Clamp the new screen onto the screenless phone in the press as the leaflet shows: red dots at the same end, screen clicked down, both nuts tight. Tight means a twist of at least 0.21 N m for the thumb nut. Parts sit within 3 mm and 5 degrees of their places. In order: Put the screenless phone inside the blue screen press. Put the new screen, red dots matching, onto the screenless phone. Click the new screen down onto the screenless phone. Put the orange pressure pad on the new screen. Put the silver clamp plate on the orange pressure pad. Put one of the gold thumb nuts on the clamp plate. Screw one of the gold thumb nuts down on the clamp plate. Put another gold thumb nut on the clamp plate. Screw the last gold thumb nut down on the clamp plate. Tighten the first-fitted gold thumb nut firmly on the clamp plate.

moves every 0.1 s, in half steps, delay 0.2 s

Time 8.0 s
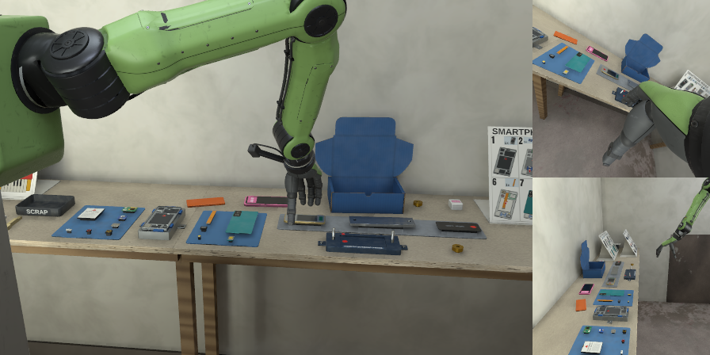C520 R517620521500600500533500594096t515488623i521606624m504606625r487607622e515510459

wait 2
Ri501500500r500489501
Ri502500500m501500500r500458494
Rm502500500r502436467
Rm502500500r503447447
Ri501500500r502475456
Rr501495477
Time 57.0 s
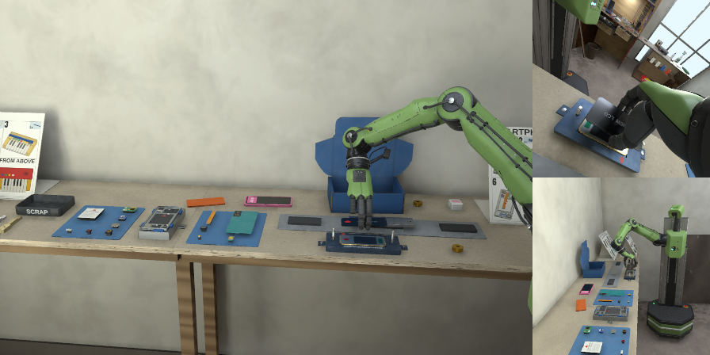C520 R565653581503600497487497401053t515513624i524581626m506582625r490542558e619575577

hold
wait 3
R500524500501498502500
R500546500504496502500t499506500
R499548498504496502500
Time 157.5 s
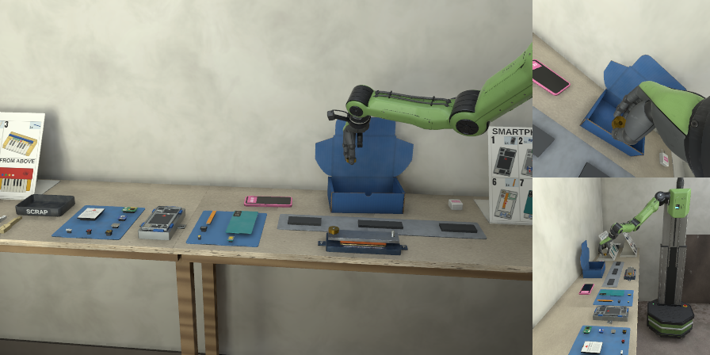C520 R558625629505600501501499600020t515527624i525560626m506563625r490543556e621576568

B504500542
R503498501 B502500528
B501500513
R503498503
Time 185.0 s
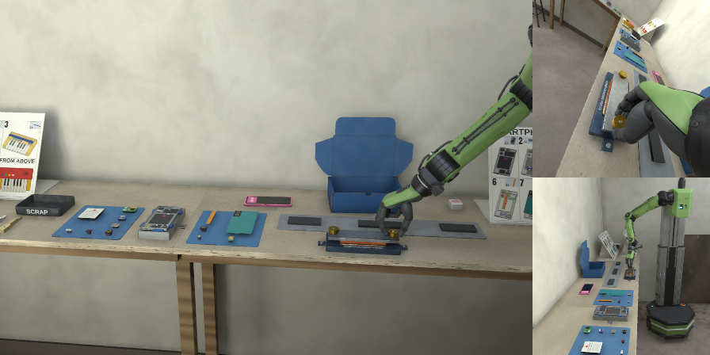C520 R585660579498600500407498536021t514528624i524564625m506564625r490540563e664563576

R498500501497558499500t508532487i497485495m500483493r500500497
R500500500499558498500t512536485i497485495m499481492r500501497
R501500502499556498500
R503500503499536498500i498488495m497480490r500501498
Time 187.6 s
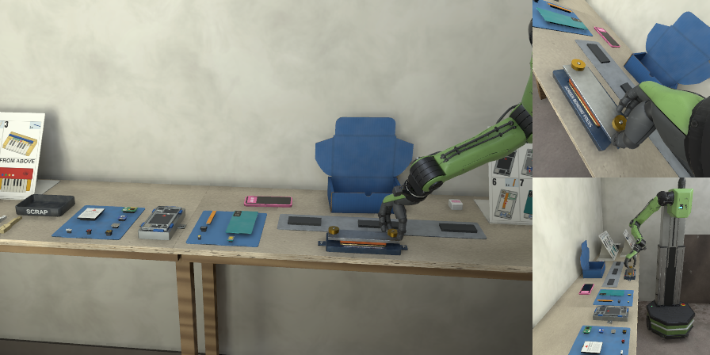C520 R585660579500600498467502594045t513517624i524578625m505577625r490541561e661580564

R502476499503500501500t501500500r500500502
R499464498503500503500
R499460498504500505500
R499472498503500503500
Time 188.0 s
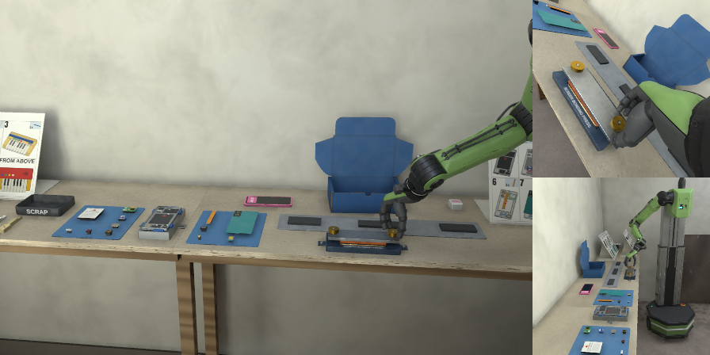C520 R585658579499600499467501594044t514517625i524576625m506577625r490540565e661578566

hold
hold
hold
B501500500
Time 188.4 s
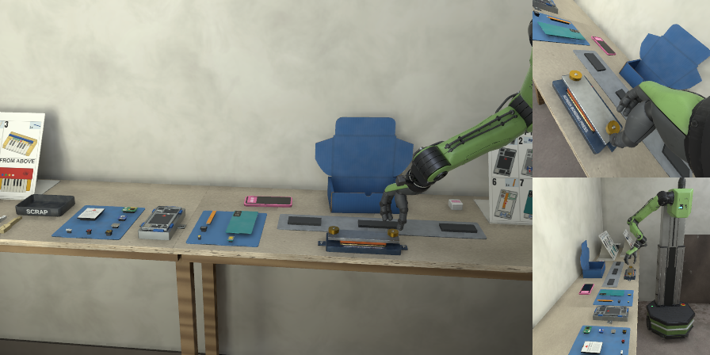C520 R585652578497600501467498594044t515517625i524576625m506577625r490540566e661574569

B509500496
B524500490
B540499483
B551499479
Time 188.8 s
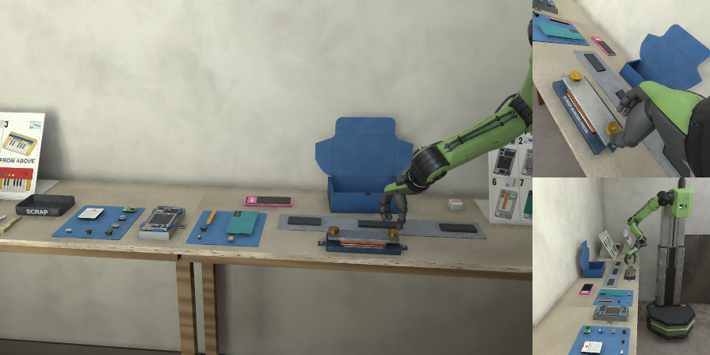C520 R584652579497600501468498595044t515517625i524576625m506577625r490540566e661574569

B554499479
R498500501 B549499481
B538499484
R509498500 B522500491
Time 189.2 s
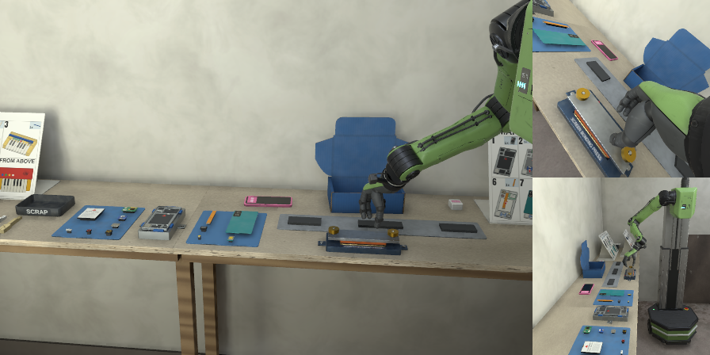C520 R569652582498600502473498596044t515517625i524576625m506577625r490540566e647574568

hold
hold
hold
hold
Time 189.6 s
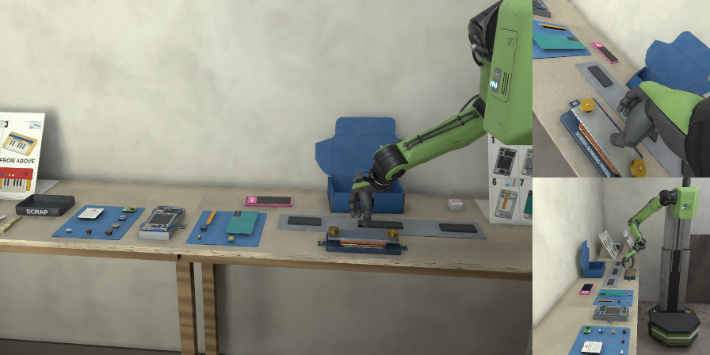C520 R564652584498600502475498597044t515517625i524576625m506577625r490540566e640574568

hold
hold
hold
hold
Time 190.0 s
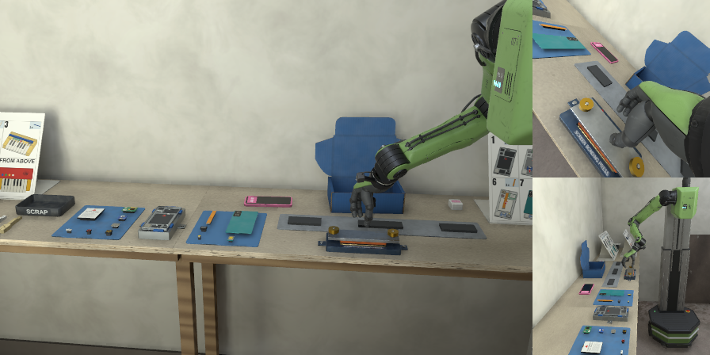C520 R565652584497600502475498597044t515517625i524576625m506577625r490540566e640574568

R472498498501490497500t500502500i500498500m500497500
R438498496503478496500t501507499i500497500m500496499r500500499
R409498494504470494500t500502500i500498500m500498500r499500500
R404498494504468494500t501508499i500497500m500496499r500500499
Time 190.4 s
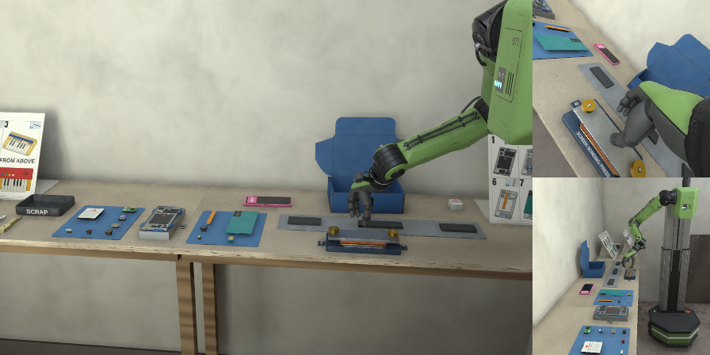C520 R561652584498600502471498596042t515518625i524575625m506575625r490540566e639575568

R436498495503478496500t500498500i500500501m500501500r500500501
R475498499502490499500
Ri500501500
R503498501
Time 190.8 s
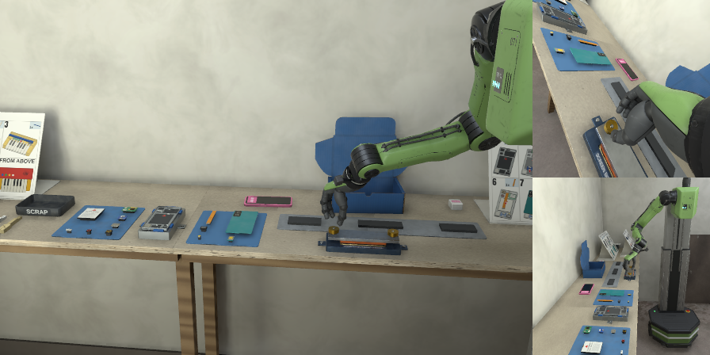C520 R546652583502600504454497589037t515522624i524574626m506574625r490540566e629584562

hold
hold
R500506500499486503500
R502514499501472506500
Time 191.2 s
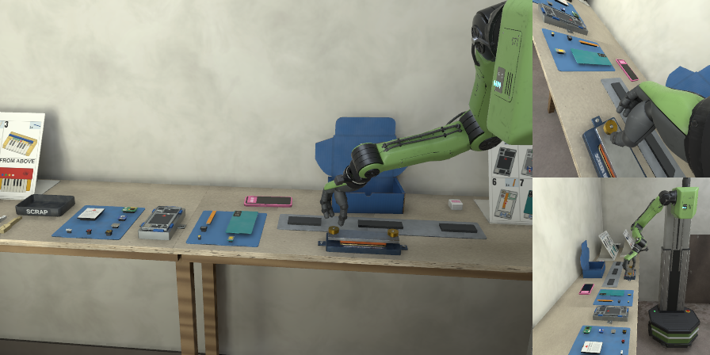C520 R546652583501600504454497589039t515520624i524574625m506574625r490540566e629584563

R503518501502466504500
R500516500504466503500
R499516498504468500500
R499518498504470500500
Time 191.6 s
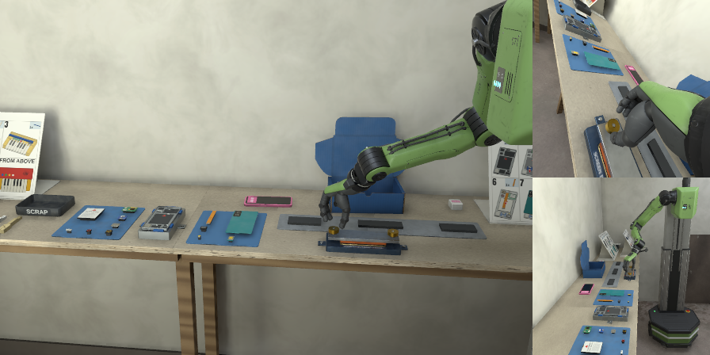C520 R546654584498600505438495578039t515520624i524574625m506574625r490540566e632582564

R499518498503480501500
R502516499499492503500
R500512500
R500508500
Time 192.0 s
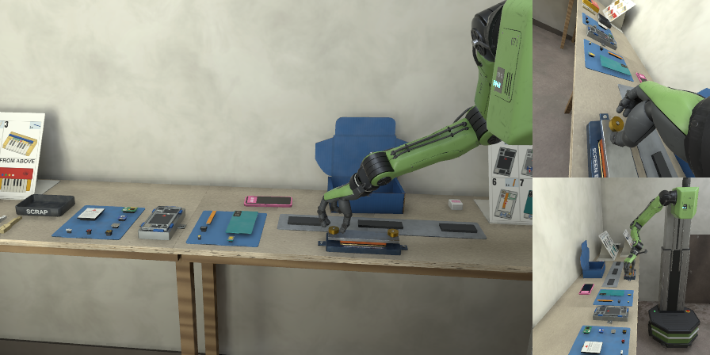C520 R546658583497600507425493566039t515520624i524574625m506574625r490540566e634581564

R499504498
R500502500
R500500500500500500500
hold
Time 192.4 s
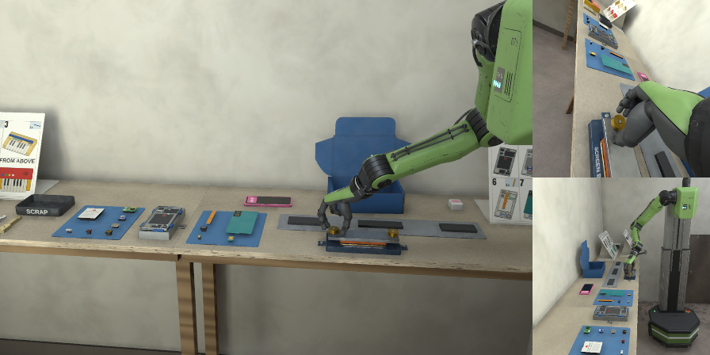C520 R546660583496600506425493566039t515520624i524574625m506574625r490540566e634582563

hold
Rt500504500i500496500m500497500
Rt500505500i500495500m500496500
hold
Rt500504500i500495500m500496500
Rt500503500i500495500m500496500
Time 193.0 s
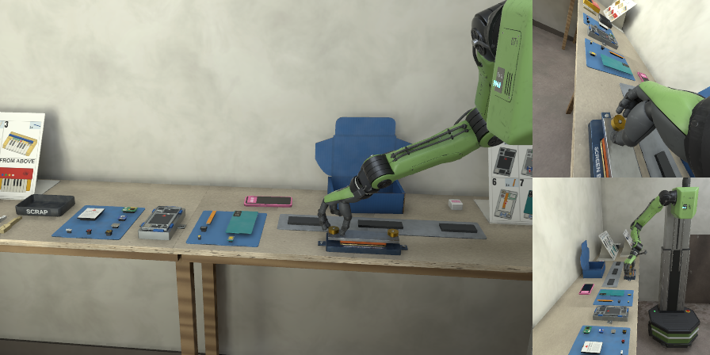C520 R546660583496600506425493566034t515522624i524571625m506572625r490540566e634582563

Rt500503500i500495500m500496500
Rt500503500i499500500m500496500
Rt500504500i500501500m500496500
Rt500499500m500496500
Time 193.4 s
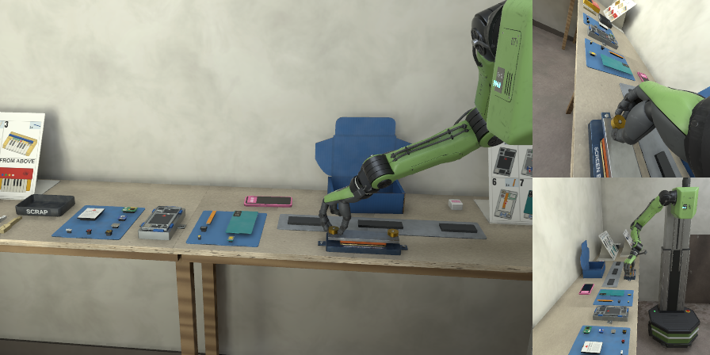C520 R546660583496600506425493566025t515526624i524566626m506567625r490540566e634582563

Rt500506499i500495499m500498499r500500499
Rt501519494i499488497m500492496r500500497
Rt502522493i498488497m500491496
R500500500500504500500t502523492i498488496m500491496r500500497
R498500501495526498500t502524492i498488496m500490496r500500497
R498500501491550495500i498487496
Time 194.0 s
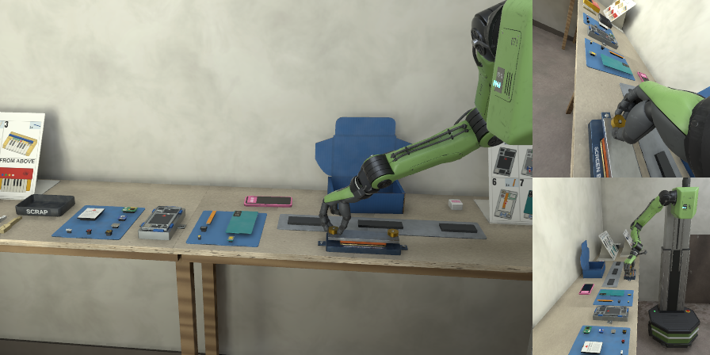C520 R546660583496600506425493566021t515529624i524565625m506564624r490540564e634582563

R498500501488564494500t503525491m499490496r500500497
R498500501489566496500t504526490r500500497
R498500501490568498500t505528489i497486495m499489495
R498500501492568497500t506530488i497485495m500488495r500501497
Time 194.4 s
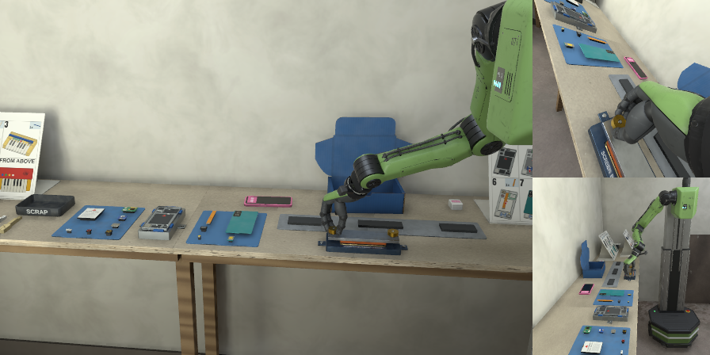C520 R546660583500600500453500588020t513529624i524565625m506564624r490540560e630586560

R498500501492566497500t506532487i497484495m500488495
R500500500495562498500t507534485i497483494m500488495
R500500500497540499500r500501499
R499500498
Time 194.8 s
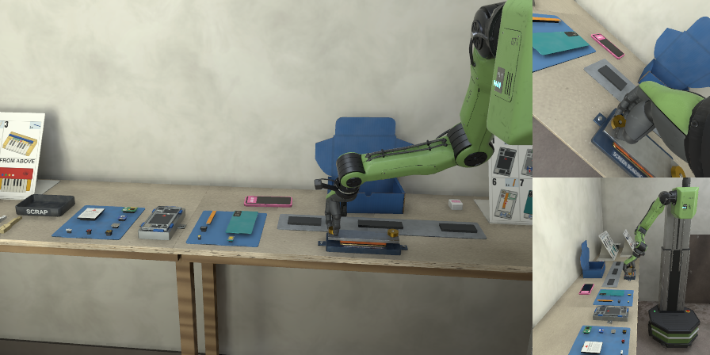C520 R546660583499600494505506600020t513528624i524564625m506563623r490541557e618593554

hold
Rr500501499
R497500499500504500500
R497500499499526498500
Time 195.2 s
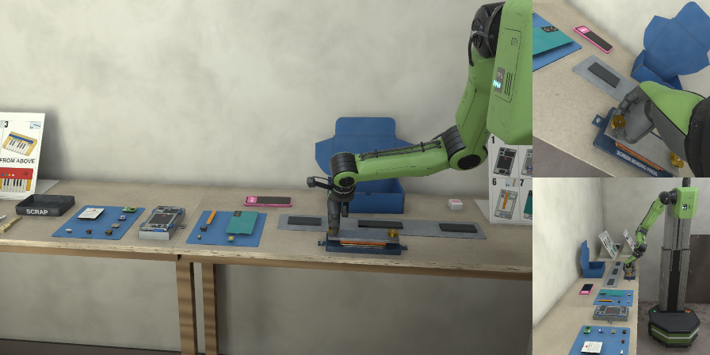C520 R546660583499600494511506599020t514528624i523564625m506563623r490542556e616593554

R497500499499550498500
R497500499499562498500
R496500497502564499500
R496500497505564496500
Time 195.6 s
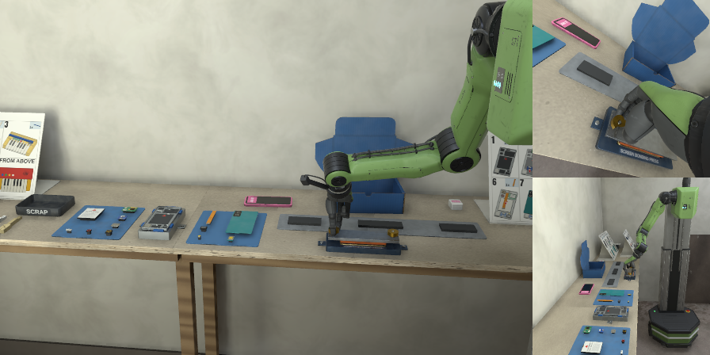C520 R546660583498600494539506592020t514528624i523564625m506562623r490543556e609595551

R496500497505560496500
R496500497505540496500t507535484
R497500499502516499500
hold
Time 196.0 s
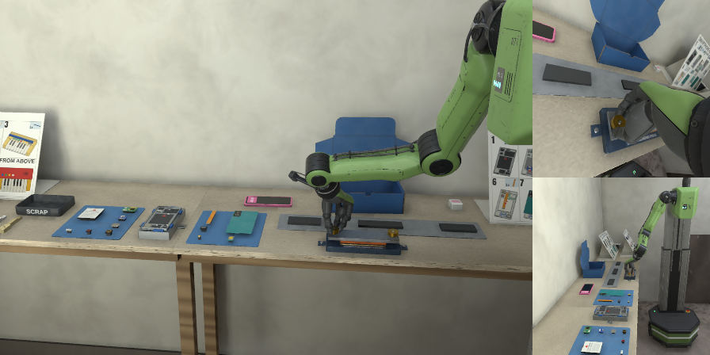C520 R546660583499600498570502571020t514529624i523564625m506563624r490543556e600595549

hold
R497500499504520498500
R497500499505536496500
R497500499505528496500
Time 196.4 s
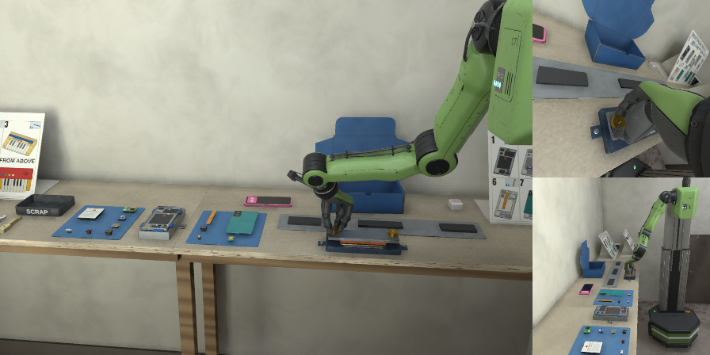C520 R546660583499600499573502568020t514529624i523564625m506563624r490543556e598595548

hold
hold
R498500501t506526490i499486496m499490496
R498500501500498500500t502509498i500495499m500497499
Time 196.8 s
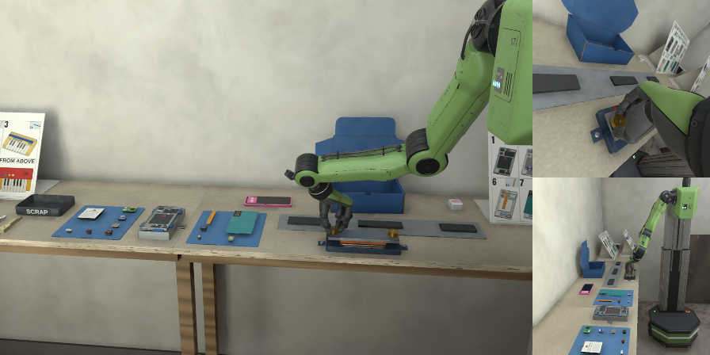C520 R546660583501600501583498555020t514530624i523565625m506564624r490543556e592595547

Rt500499500i500501500m500501500
R498500501498492501500t500498500i499502500m501502500
R501500502494466505500t500497500i499503500m500503500
R502500504490438507500t500496500i499504500m500504500
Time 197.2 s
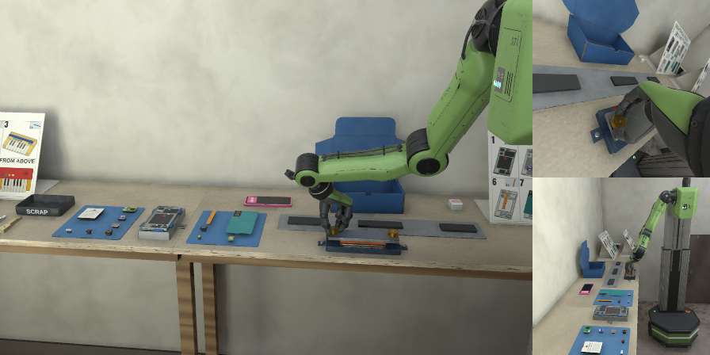C520 R545660583501600501582499557024t514527624i524567625m506566624r490543556e593595547

R502500504490422507500t501492500i500507500m500508500r500498504
R503500501494416505500t501494500i500504500r500497506
R502500499497414504500t501497500m500503501r500497507
R499502498499414503500r500499506
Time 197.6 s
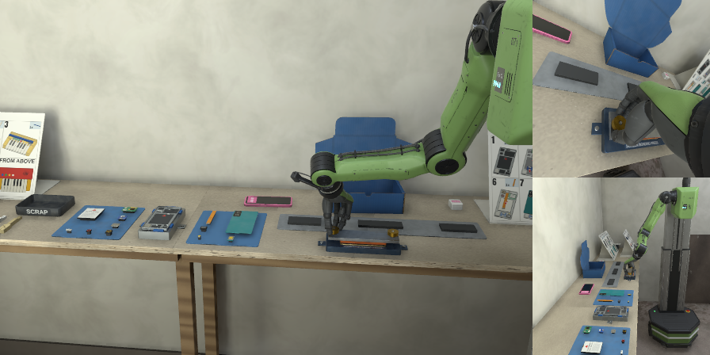C520 R546660584498600495550505586035t514522624i523572626m506572624r490542558e603595550

R499502498503416501500r500500504
R499500498505416502500r500501503
R500500496508416503500
R500500496511416504500
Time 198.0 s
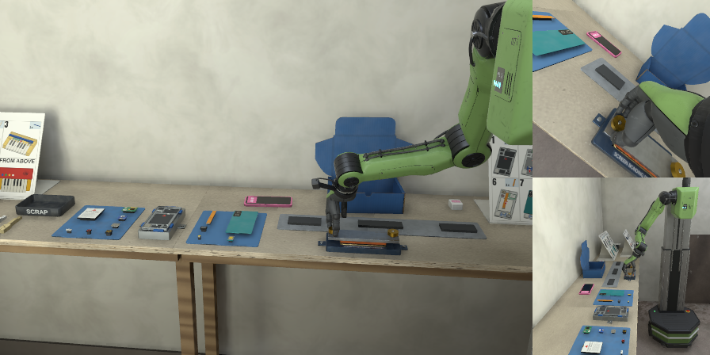C520 R546660584500600496484504599037t515520624i523573625m506573625r490540565e622591556

R501502497513416505500
R501502497514422507500
R501500497509450505500
hold
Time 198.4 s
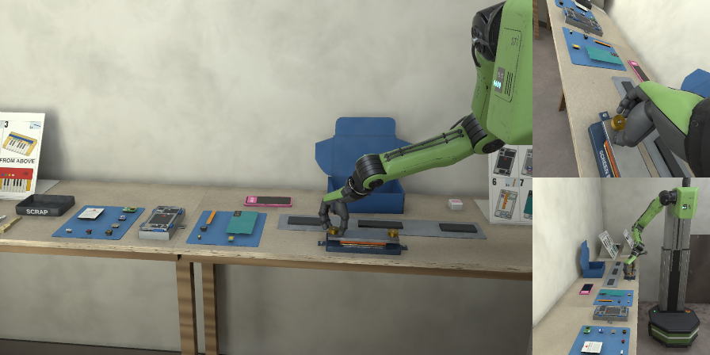C520 R546660583498600505431495572037t515521624i523573625m506573625r490541566e633583562

hold
hold
hold
Rt500503501i500496500m500496500
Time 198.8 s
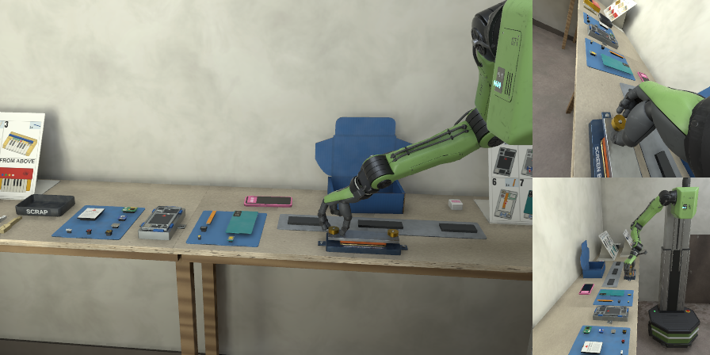C520 R546660583496600506425493566037t515521624i523573625m506573625r490541566e634582563

Rt500504500i500495500m500495500
Rt500504500i500495500m500495500
Rt500506500i500495500m500495500
Ri500494500m500495500
Rt500504500i500497500m500499500
